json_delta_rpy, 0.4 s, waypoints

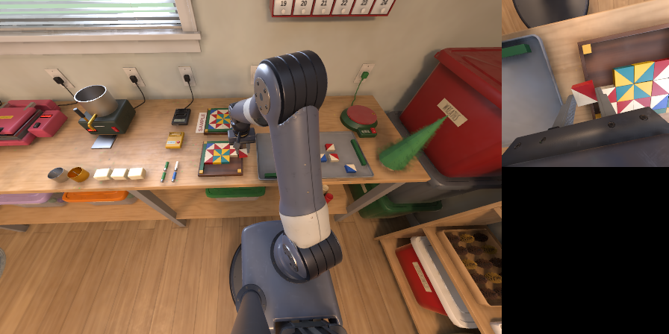R 497 166 72, 1 0 -100, -9 100 0, 39. Base. Camera 11 151 687, 54 -3 -84, -5 -100 0

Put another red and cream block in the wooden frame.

{"arm": {"position": {"x": -10.2, "y": 43.6, "z": -12.5}, "rotation": {"roll": 0.5, "pitch": 0.1, "yaw": -5.2}, "grip": 0.33}}
